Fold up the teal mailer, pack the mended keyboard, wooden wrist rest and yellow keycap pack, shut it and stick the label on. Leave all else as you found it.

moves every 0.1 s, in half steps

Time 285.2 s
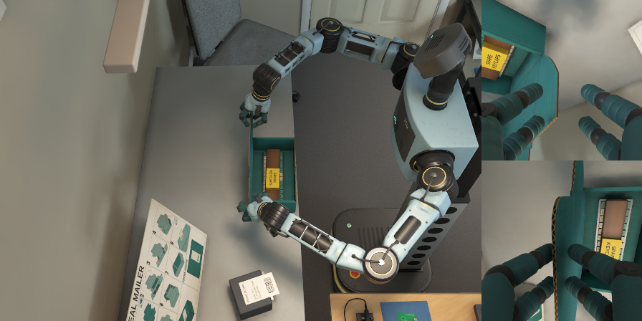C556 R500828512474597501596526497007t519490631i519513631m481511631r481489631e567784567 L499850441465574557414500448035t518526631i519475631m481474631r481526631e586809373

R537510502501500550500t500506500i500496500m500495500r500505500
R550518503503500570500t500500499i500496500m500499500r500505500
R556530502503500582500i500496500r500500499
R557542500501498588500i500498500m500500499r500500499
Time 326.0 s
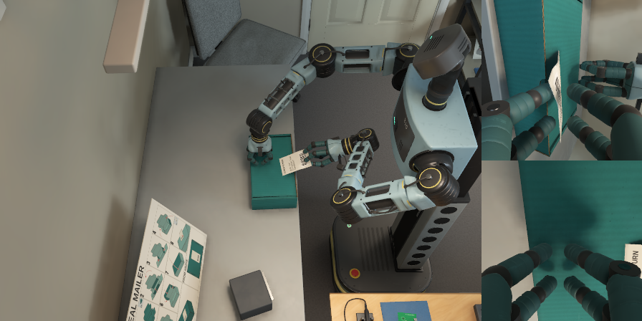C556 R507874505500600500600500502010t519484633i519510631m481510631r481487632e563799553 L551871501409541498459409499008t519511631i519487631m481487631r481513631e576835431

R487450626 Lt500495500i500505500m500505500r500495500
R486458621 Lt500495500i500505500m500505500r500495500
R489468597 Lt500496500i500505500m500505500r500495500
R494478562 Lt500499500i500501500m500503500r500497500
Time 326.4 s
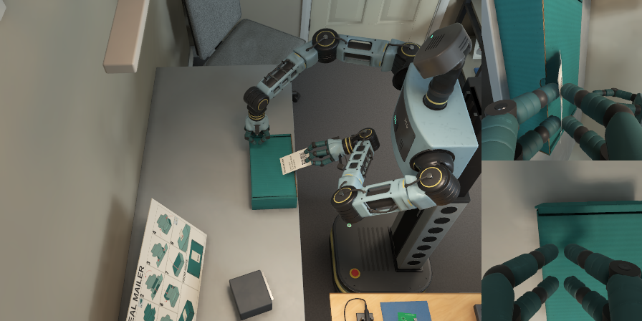C556 R504867523500600499600500502005t519489631i519510631m481510631r481489631e566795566 L552871501409541498459409499000t519506631i519492632m481492631r481507631e576835431

R498488534 L502498497t500497499i500505498m500504498r500496498
L502490497t500497498i500505497
L502478497
L501466498
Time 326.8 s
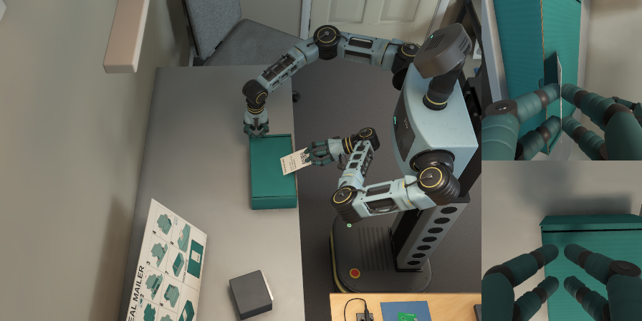C556 R504866528500600499600500502004t519489631i519510631m481510631r481489631e567794568 L552869501409541498459409499000t519506631i519492631m481493631r481507631e576834431

L501454498t500498499
L503452499
L503458499
L501470498
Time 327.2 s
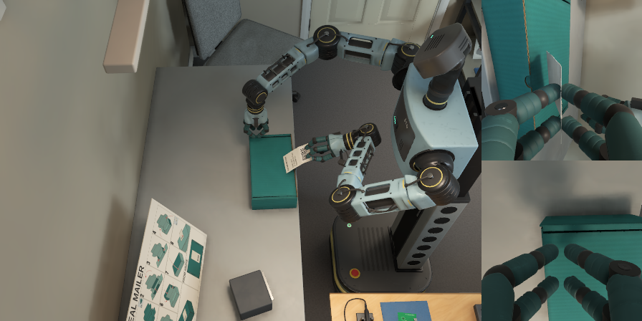C556 R504866528500600500600500502004t519489631i519510631m481510631r481489631e567794568 L552863501409541498459409499000t519506631i519492631m481493631r481507631e575832431

L501482498
hold
hold
hold
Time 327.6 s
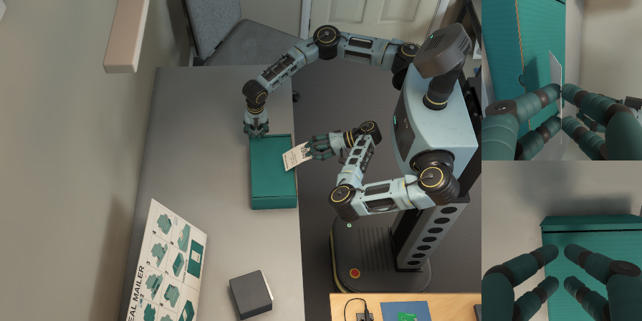C556 R504866528500600500600500502004t519489631i519510631m481510631r481489631e567794568 L552861501409541498459409499000t519506631i519492631m481493631r481507631e574831431

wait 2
R502498497 L504500498
R503498495
hold
L504498498
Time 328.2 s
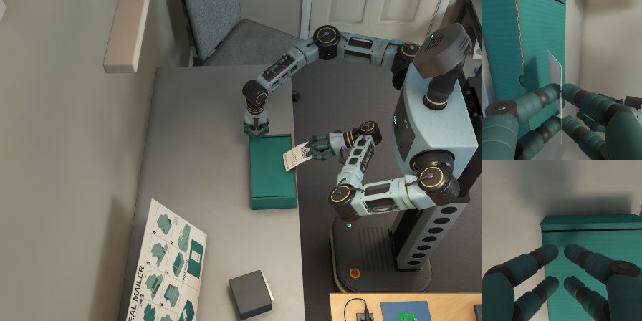C556 R504866527500600500600500502004t519489631i519510631m481510631r481489631e567794568 L552861501409541498459409499000t519506631i519492631m481493631r481507631e574832431

hold
hold
hold
Rt500495500i500505500m500505500r500496500 L490498496501504506500
L477498495503506511500
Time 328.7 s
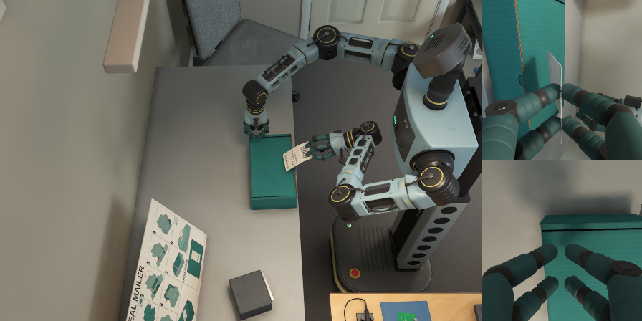C556 R504866527500600500600500502008t519487631i519512631m481512631r481488631e567794568 L551860501408540499460408499000t519506631i519492631m481493631r481507631e574831431

Rt500496500 L453498492506512518500
L433500491505514522500
L416504490505512522500
R503500495m500501500 L411512491503510518500
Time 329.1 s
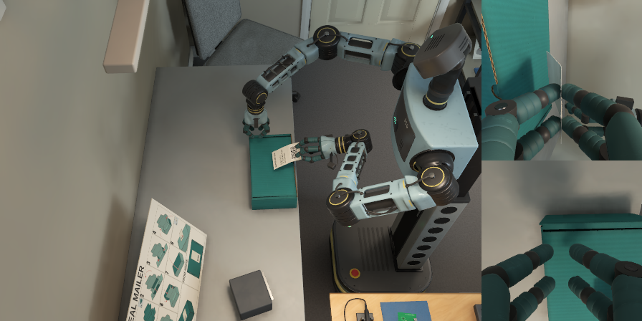C556 R504866527500600500600500502014t519485631i519515631m481514631r481485631e567794568 L541861500405529505470404499000t519506631i519492631m481493631r481507631e571828426

R506502483 L419522494
R510506466 L434532496
R514512443500498500500 L455540496501502494500
R519516425 L474546496501502487500
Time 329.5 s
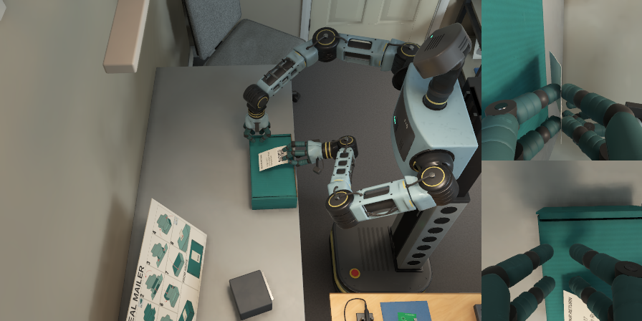C556 R505867522500600500600500502014t519485631i519515631m481515631r481485631e566795566 L530866499404527507472404499000t519506631i519492631m481493631r481507631e571827424

R520520411 L492546497501500479500
R522522408500498500500e485512446 L501544498502500478500
R521526414e486512444 L507534500501500479500
R521530421e487516445 L507524500501500484500
